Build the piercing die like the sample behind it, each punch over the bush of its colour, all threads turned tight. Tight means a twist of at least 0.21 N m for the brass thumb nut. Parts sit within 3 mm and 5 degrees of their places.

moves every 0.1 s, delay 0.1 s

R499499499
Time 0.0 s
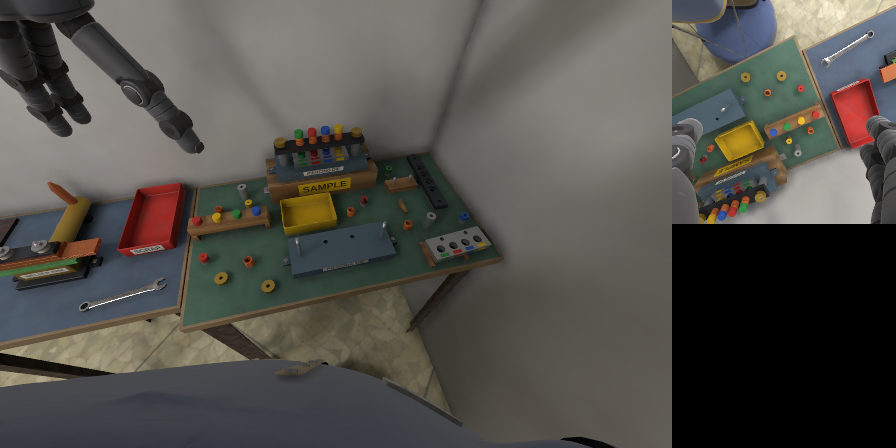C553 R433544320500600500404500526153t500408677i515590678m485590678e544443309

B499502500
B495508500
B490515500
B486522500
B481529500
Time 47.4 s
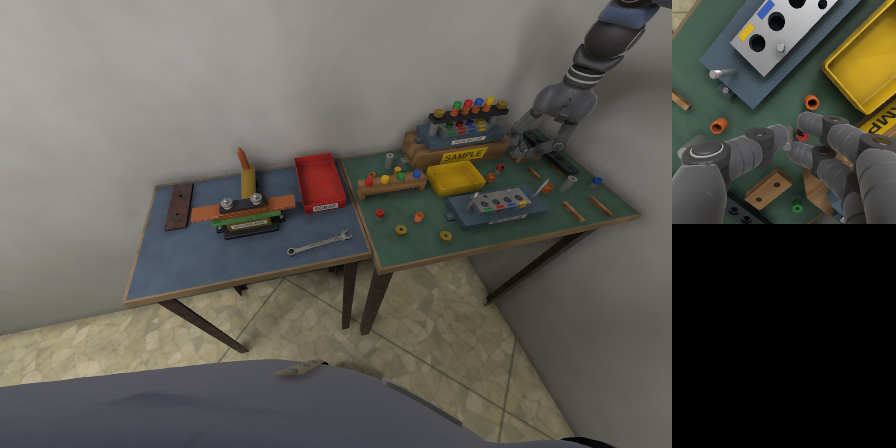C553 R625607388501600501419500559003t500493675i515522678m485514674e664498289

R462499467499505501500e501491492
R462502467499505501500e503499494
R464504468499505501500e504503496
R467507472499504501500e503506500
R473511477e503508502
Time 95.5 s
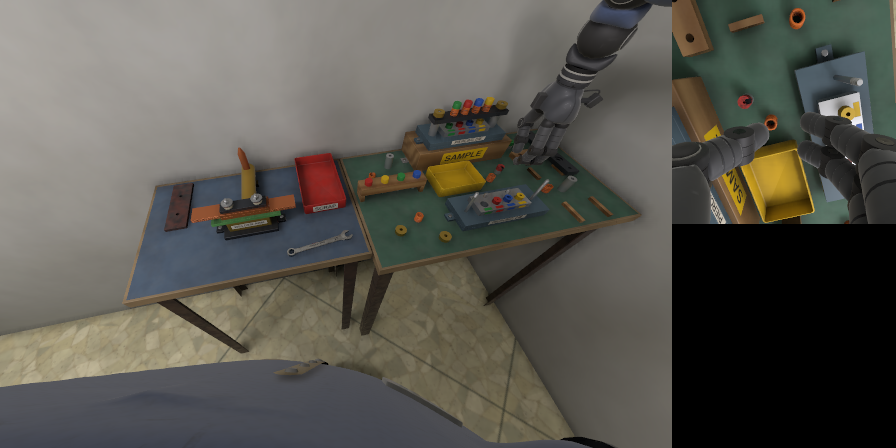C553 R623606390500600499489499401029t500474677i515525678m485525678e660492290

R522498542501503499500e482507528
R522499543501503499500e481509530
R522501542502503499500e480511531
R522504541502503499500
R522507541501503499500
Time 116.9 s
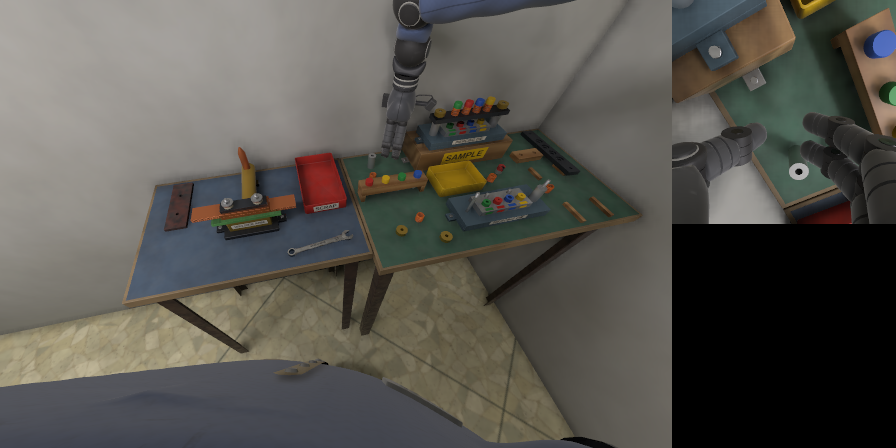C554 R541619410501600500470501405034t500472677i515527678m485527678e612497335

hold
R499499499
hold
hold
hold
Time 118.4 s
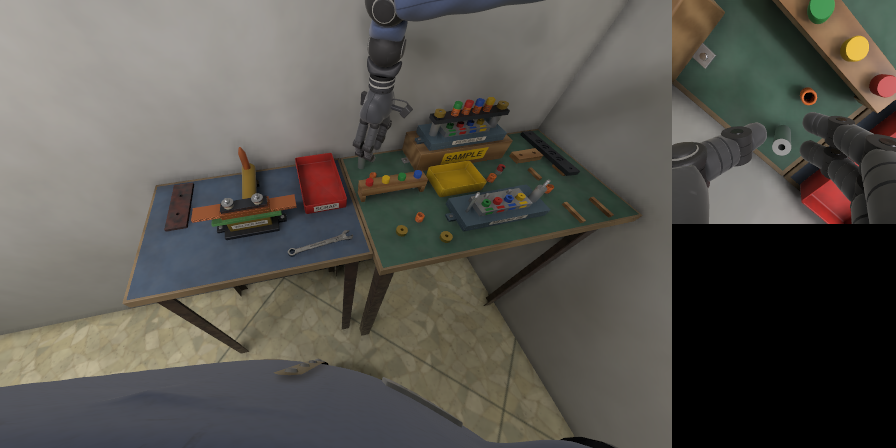C554 R523616405500600504439503421034t500472677i515527678m485527678e608498338

R487506512501507501500
R494505507
R498502502
R499500500
hold
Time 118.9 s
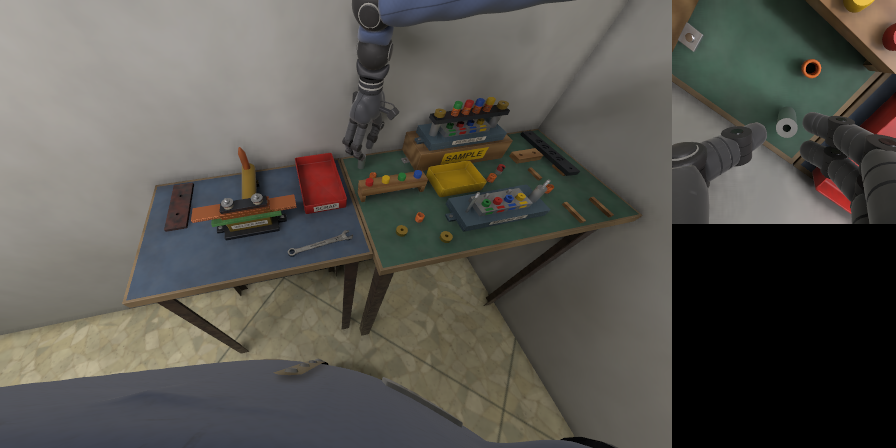C554 R519619410500600504433503426034t500472677i515527678m485527678e602502342

hold
R498508500t500505500i500495500m500495500
R498516500
R499516500t500505500i500495500
R499510500t500505500i500495500m500495500
R499504499500501499500t500505500i500495500
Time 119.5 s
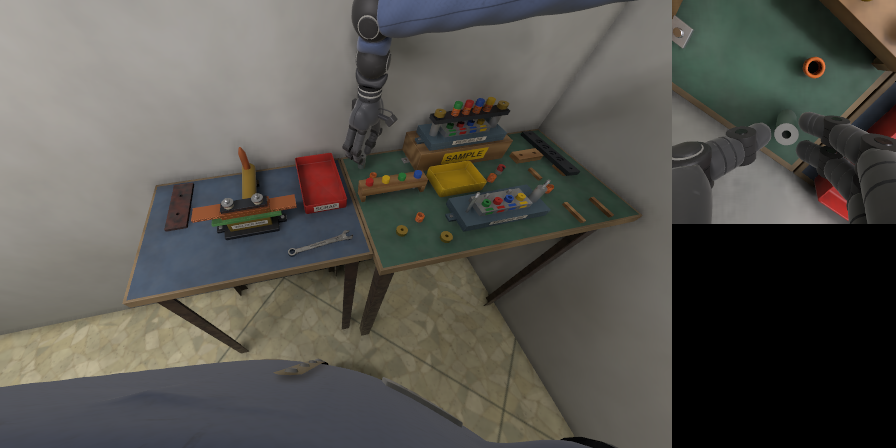C554 R519624410499600504433503426024t500476677i515523678m485523678e602506343

Rt500505500i500495500m500495500
Rt500505500i500495500m500495500
Rt500501500i500495500m500495500
Rt500499500i500500499m500495500
Rt500502499i500498499m500499500
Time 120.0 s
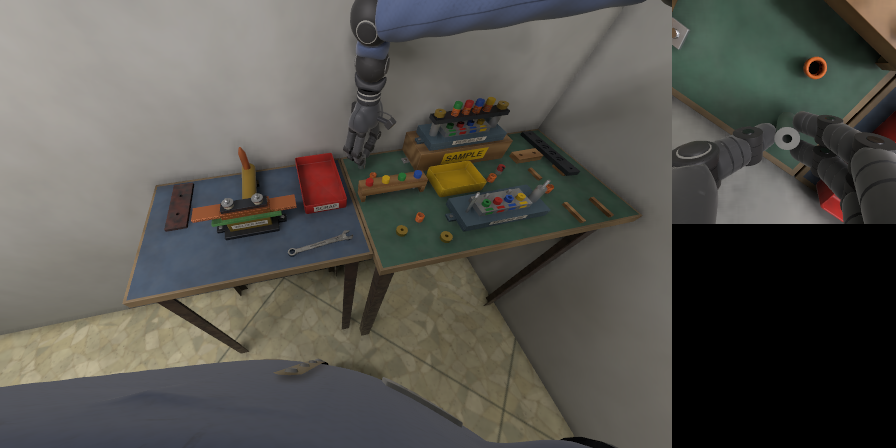C554 R519626410500600504432503427013t500481677i515517679m485517678e601506344

Rt500507498i500497499m500499499
Rt500509497i500495499m500498499
hold
R499498499t500506498i500494498m500496498
R500492498
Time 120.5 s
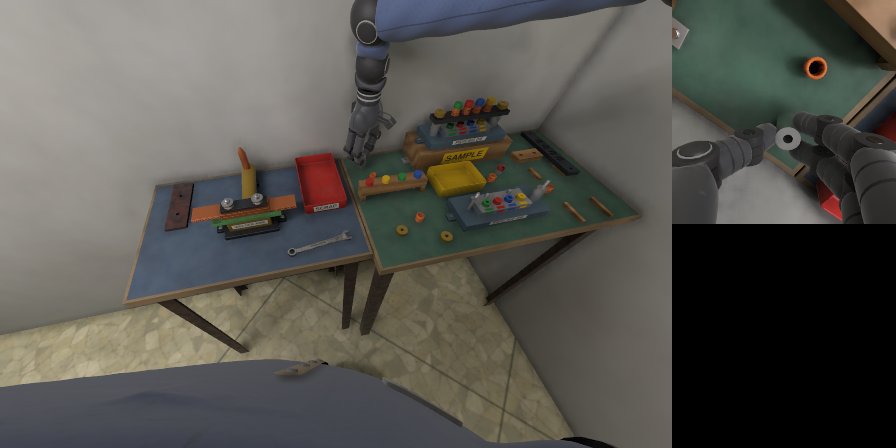C554 R519626410500600504432503427012t500483677i515517678m485516678e601506344

R502485497
R511479490
R522476481e524484484
R531476474499500500500t500507498m500495499e532483479
R535477472t500508497i500493497m500495498e531477475
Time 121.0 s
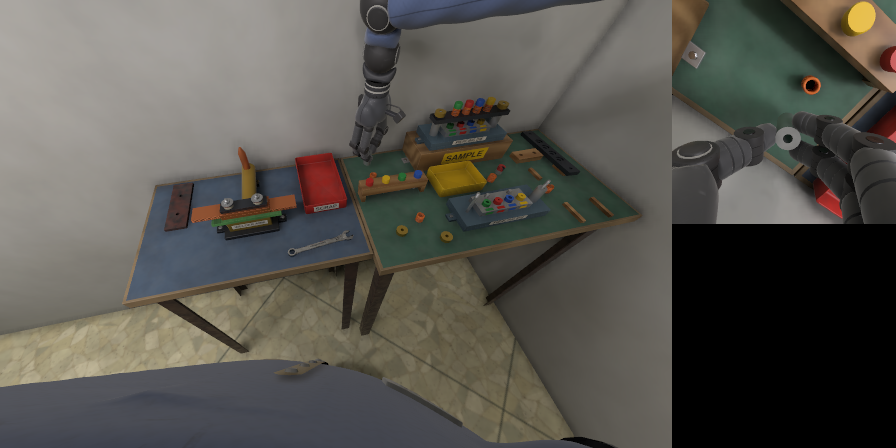C554 R525618405500600505432504427012t500483677i515517678m485516678e608501339

R536479471e529471471
R536481470m500494498e531477470
R537482469498500500500e535487470
R538483469i500493498e536492470
R538484470e536493469
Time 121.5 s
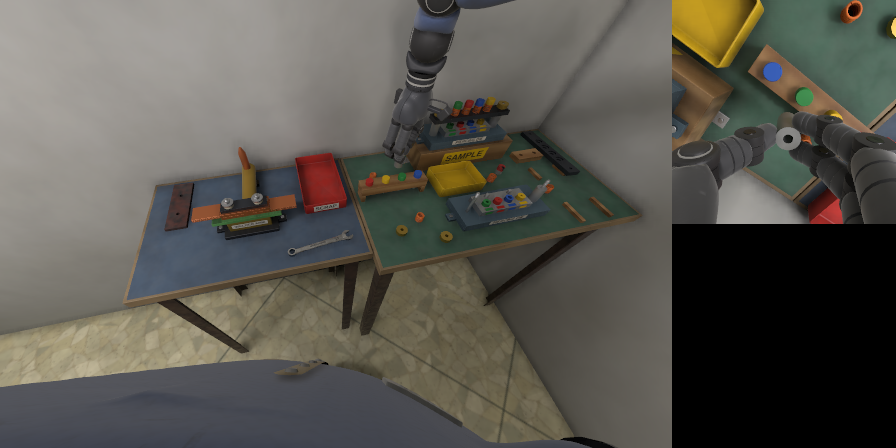C553 R545607390500600504432503427011t500483677i515517678m485516678e627488322

R538484470e534494468
R538485469498500499500e534495466
R538486469e533497465
R539487469e532499463
R539488469e530498461
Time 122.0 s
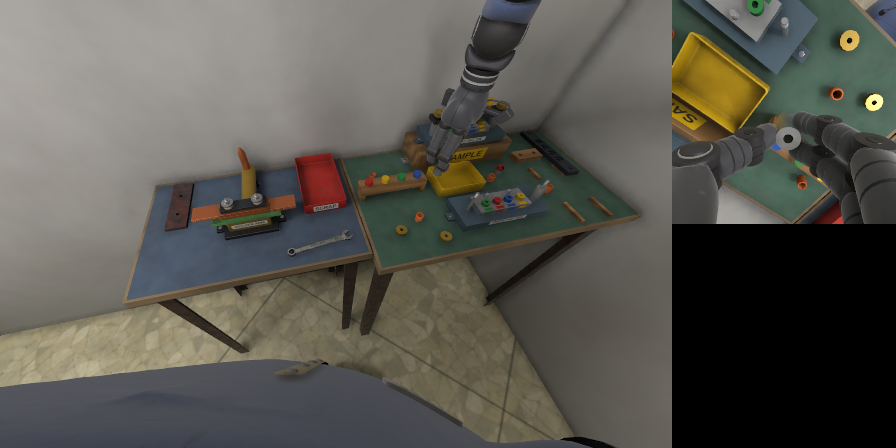C553 R567600373500600503432502427011t500483677i515517678m485516678e646484302

R535492471e522489462
R530495475e515488467
R520501483498500499500e512497480
R510506491e508505493
R504505497e504505499
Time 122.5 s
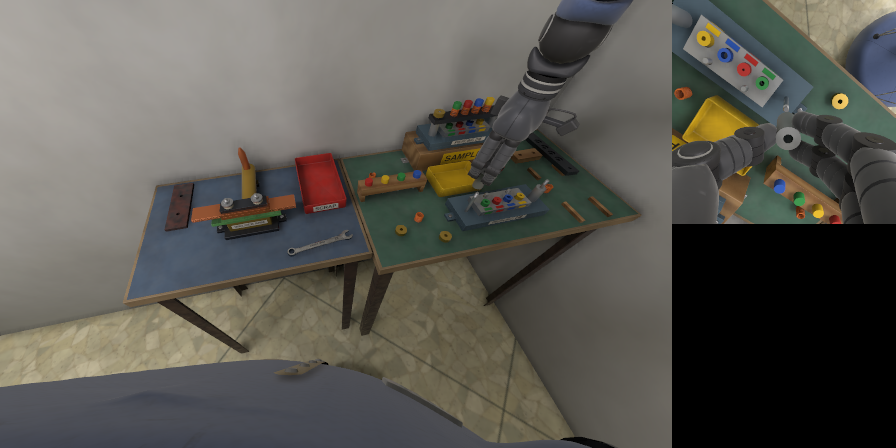C553 R584597359500600502432502426011t500483677i515517678m485516678e658481284

Re502503500
hold
hold
R499501499501500501500
R499504499501500502500
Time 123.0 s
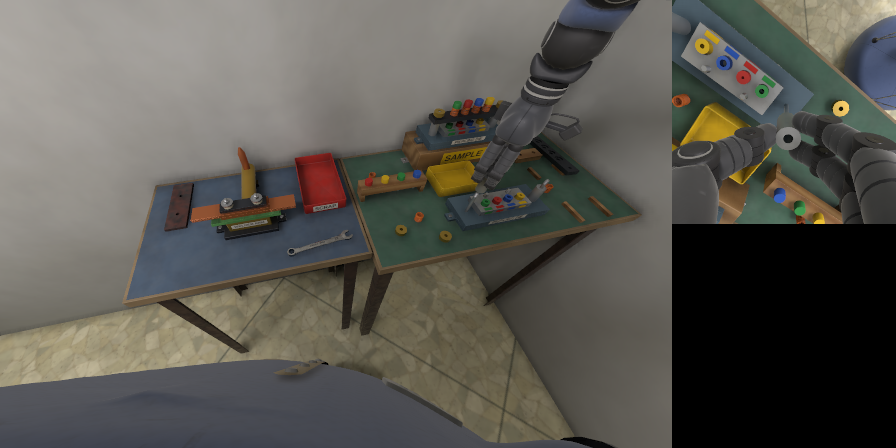C553 R586599358501600501432501426011t500483677i515517678m485516678e659481283

R500505499
R499503500500500501500
R498502500
R499503499
R499507499
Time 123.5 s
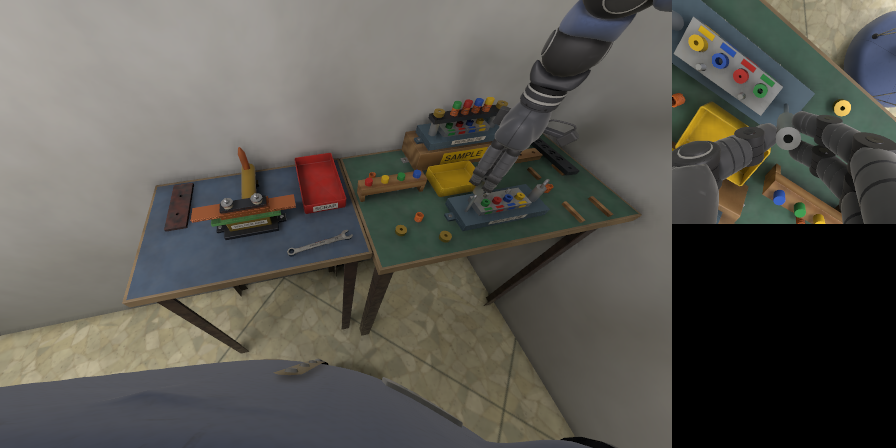C553 R586602358498600501432500426011t500483677i515517678m485516678e661484283

R499511499
R499518499e503510505
R499524499e503513507
R499526499e504515508
R499524499e504515508
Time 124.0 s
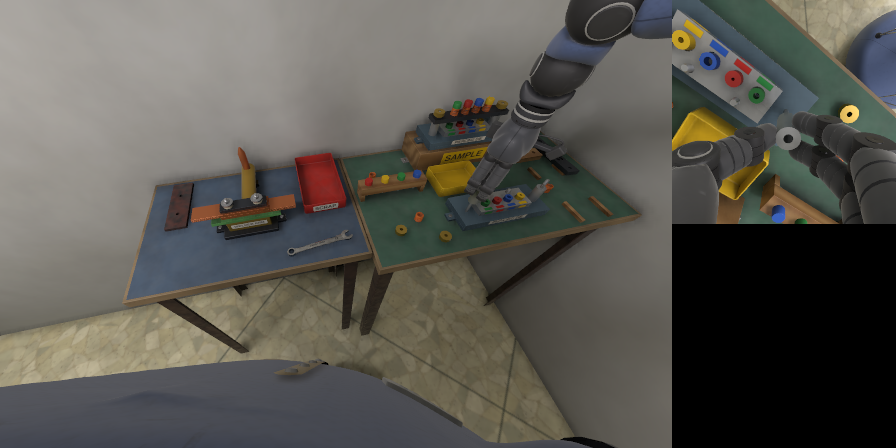C553 R586611358498600501432500426011t500483677i515517678m485516678e661488286

R499516499
R499510499
R499503499
hold
hold
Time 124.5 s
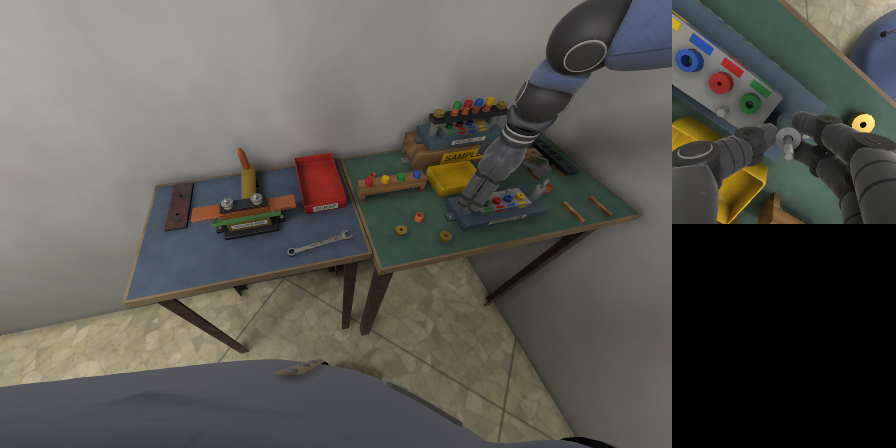C553 R586620358498600501432500426011t500483677i515517678m485516678e662493289

R499499499t500506498i500495498m500496498
Rt500502499i500498499m500499499
Rt500499500i500501500m500501500
Rt500498500i500502500m500502500
Rt500497500i500503500m500503500
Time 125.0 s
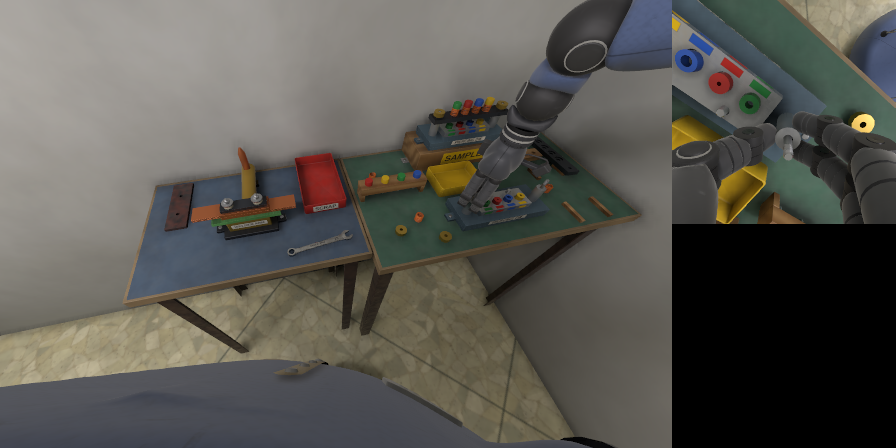C553 R586620358498600502432500426013t500482677i515518678m485517678e662493289

Rt500496500i500505500m500504500
Rt500494500i500506500m500507500
Ri500504500m500504500
hold
hold
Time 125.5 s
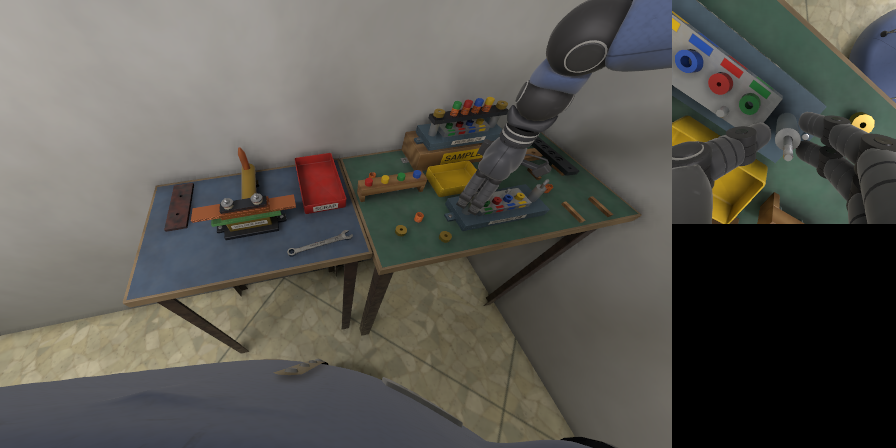C553 R586620358498600502432500426026t500475677i515524678m485523678e662493289

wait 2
R499497500
R499490500
R499482499
R500471501500501500500
R505462505500503500500e497483488
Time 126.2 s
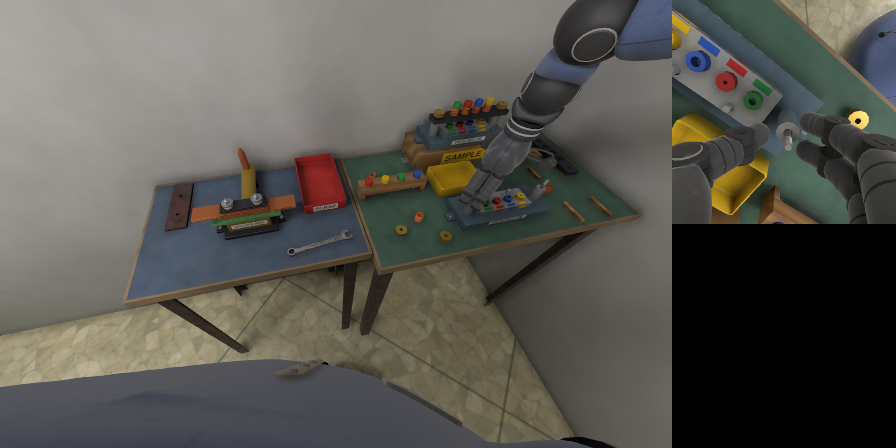C553 R586614358498600502432500427027t500475677i515524678m485523678e662492287

R516461512499505499500e498482487
R526466520499506499500e499489490
R534478526499507500500e500496495
R538487530499507500500
R540494531499508499500
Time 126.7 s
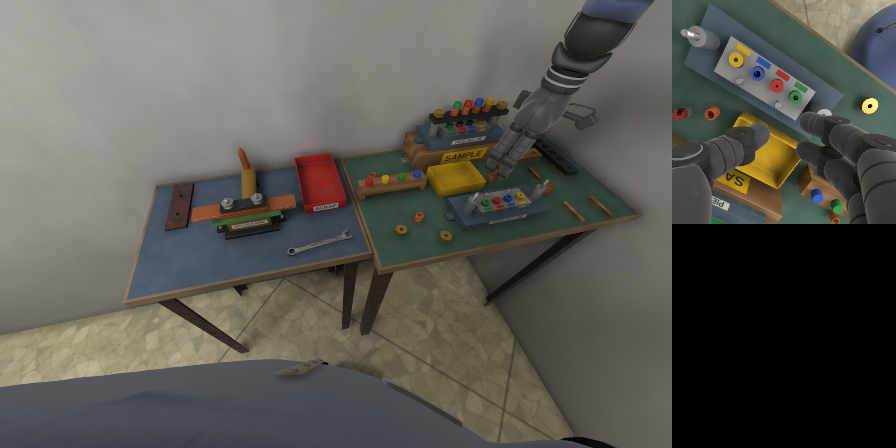C553 R600598369498600500425499434027t500475677i515524678m485523678e662484281

R539500531499509498500
R539503531500509498500e497507512
R539506530500510499500e497508512
R540508530500510499500
R540510530500510498500
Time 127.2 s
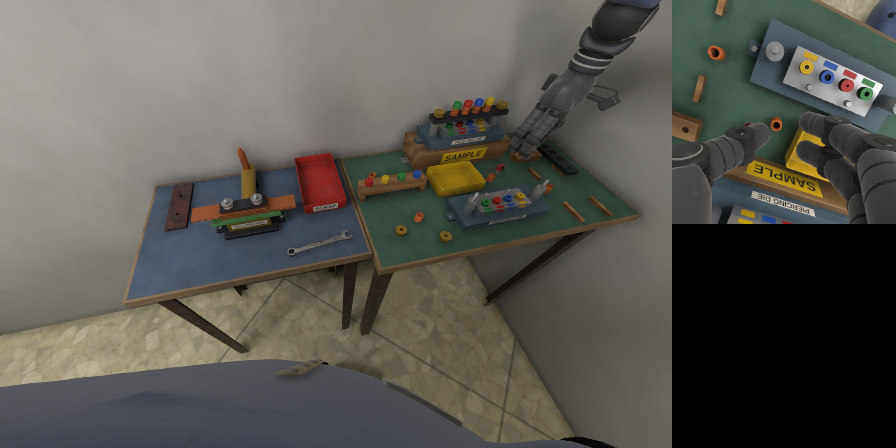C553 R622599386498600498414497449027t500475677i515524678m485523678e660487286

R539512530500510498500
R538512530500510498500
R538513530500510498500e490514524
R538515529500509498500e488515526
R538515529500509498500e487519527
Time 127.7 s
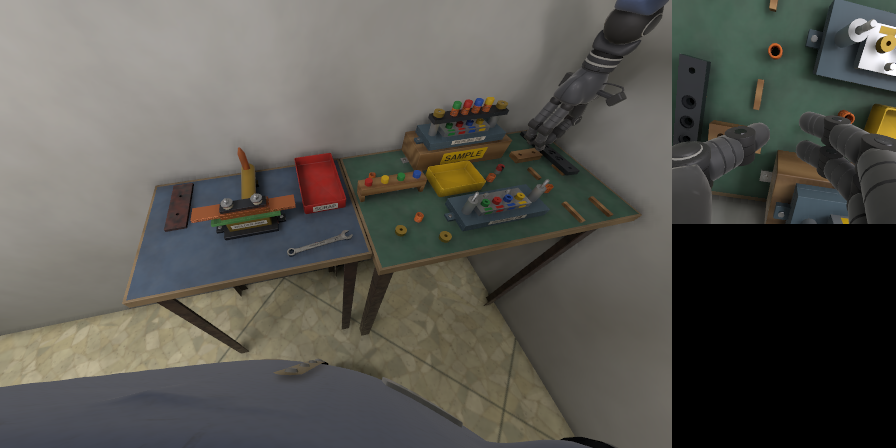C553 R645607403498600496406497466027t500475677i515524678m485523678e656494297

R538517529501508498500
R537517530501508498500
R536518529500507498500
R533518527500506498500
R529517523500504498500
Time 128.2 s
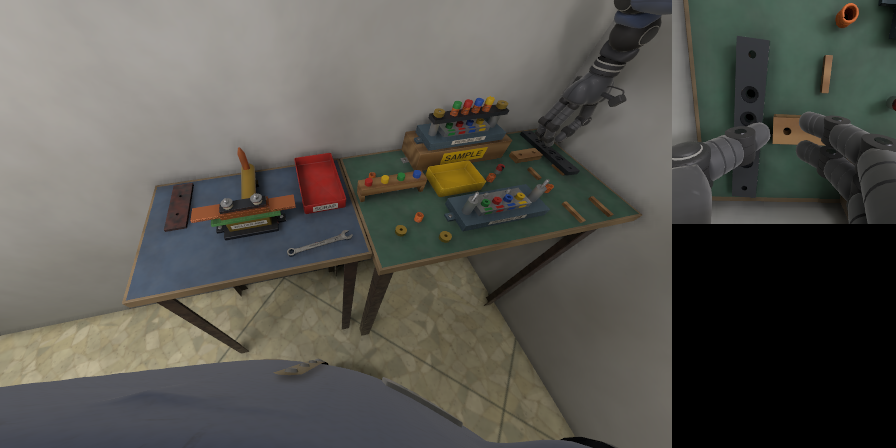C554 R666617419498600495402497481027t500475677i515524678m485523678e648505313

R519515515500503498500
R509512508
R503506502501500498500
hold
hold
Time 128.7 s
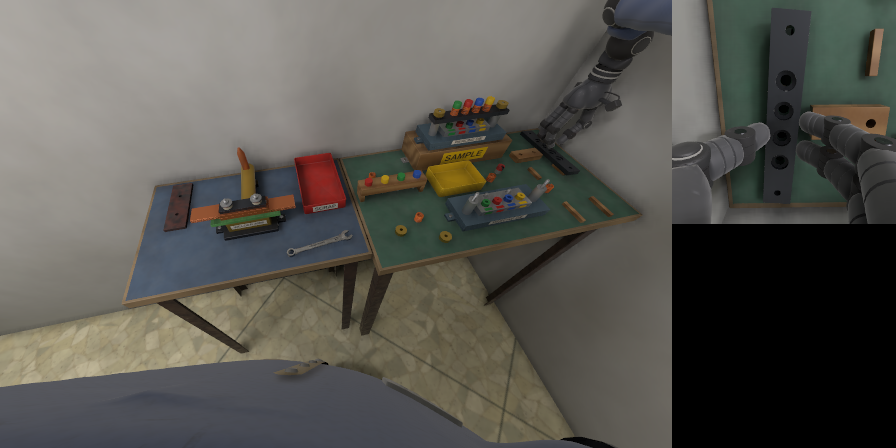C554 R674623425500600495401499484027t500475677i515524678m485523678e640516324

hold
hold
hold
hold
R499499498
hold
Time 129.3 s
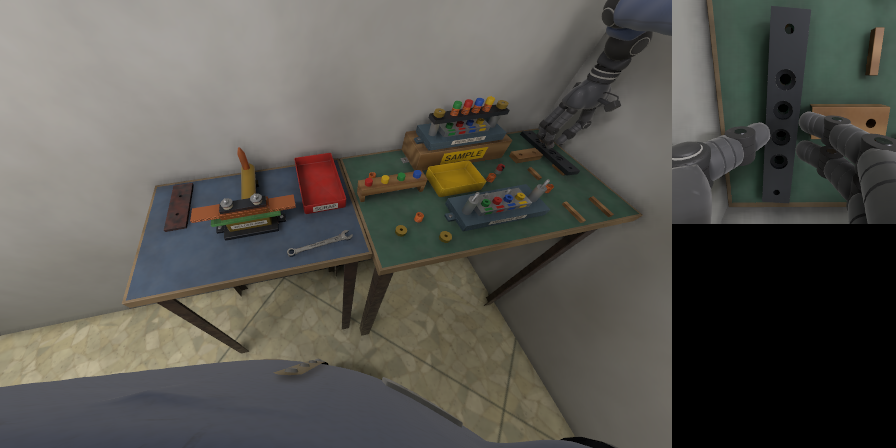C554 R674623425500600495401499484027t500475677i515524678m485523678e641515324

hold
hold
R498503498499501500500
R497508498499501499500
R498510499
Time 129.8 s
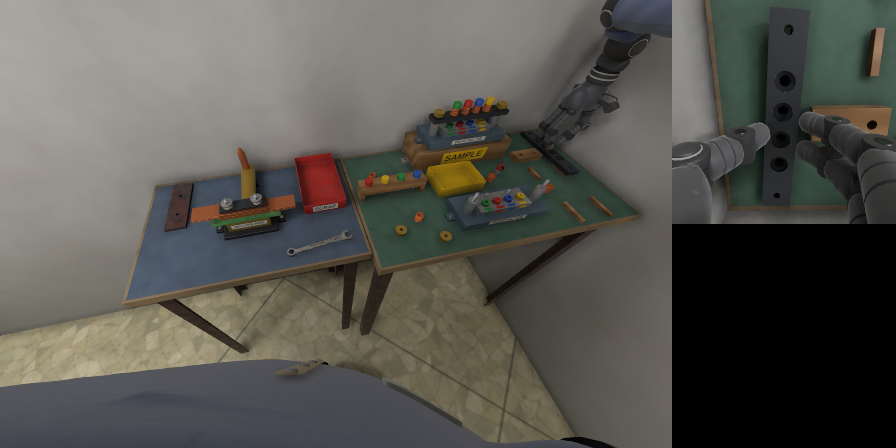C554 R674625425500600494401499485027t500475677i515524678m485523678e640516324

R499508498
R499505498
R498502499
R498500499
Rt500501500
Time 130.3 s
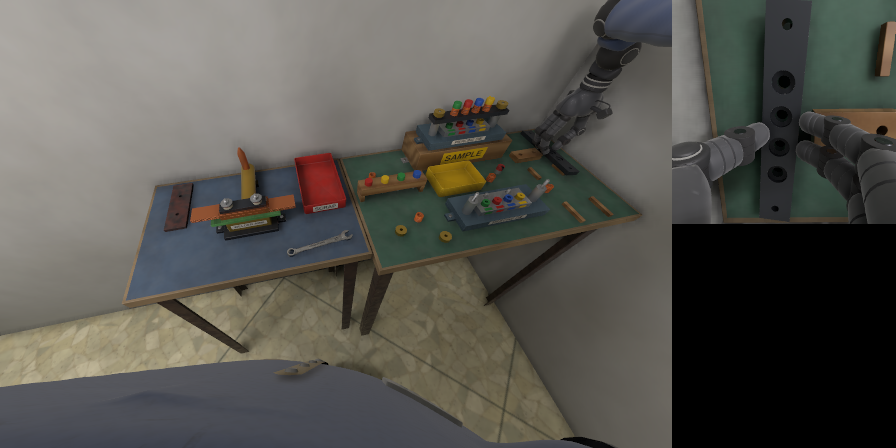C554 R674629425501600494401500485027t500474677i515524678m485523678e641518324

hold
hold
Rt500502499
Rt500506500i500494500
hold
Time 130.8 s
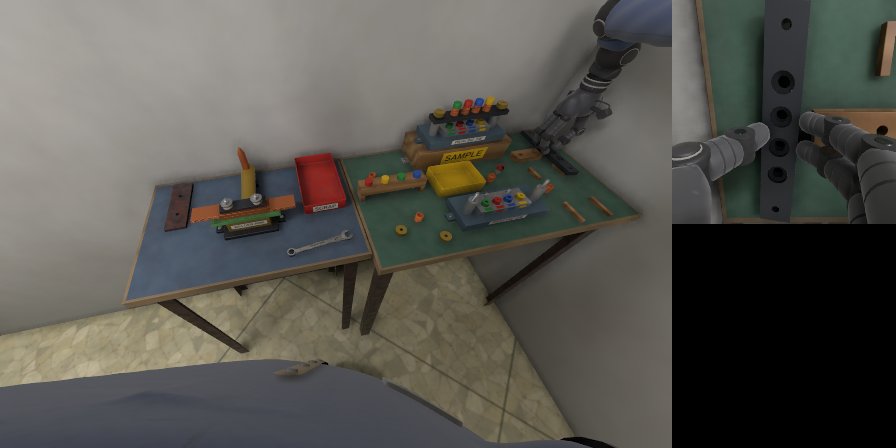C554 R674629425501600494401500485027t500475677i515524678m485523678e641518324

Rt500505500i500499500
hold
Rt500514494i500489496m500491497
Rt500526487i500478491m500481493
Rt500536480i500470487m500474489
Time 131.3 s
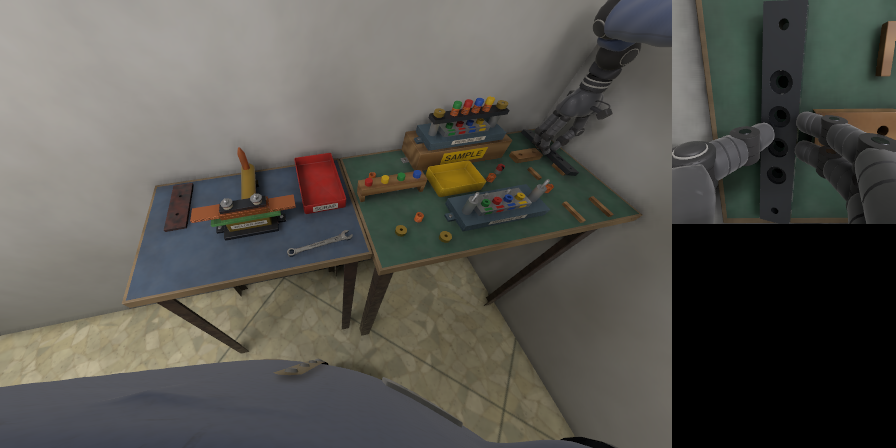C554 R674629425501600494401500485020t500479677i515521678m485521677e641519324

Ri500472488m500476490
Rm500477491
Rm500478491
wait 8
R499494498
R499488498
R496477496500503500500
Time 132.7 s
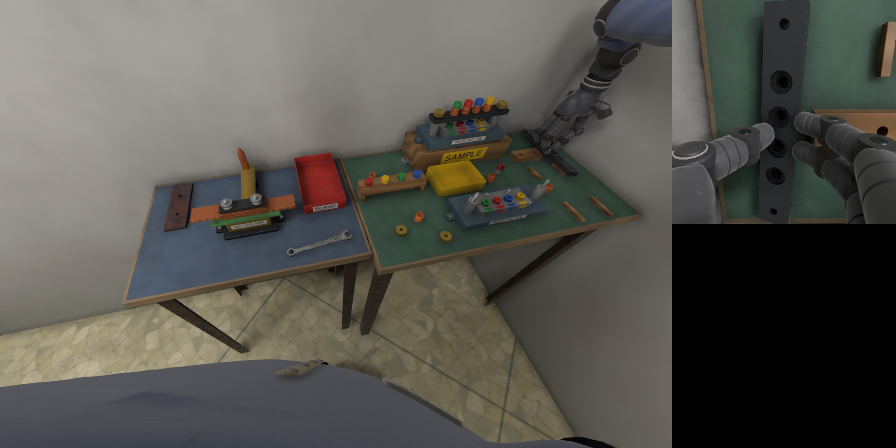C554 R674629424501600494401500485018t500479677i515519677m485519676e641518324

R490466491501506500500e501481494
R483460483501511499500
R475463475501516499500
R468471470501520500500
R466477468501522500500
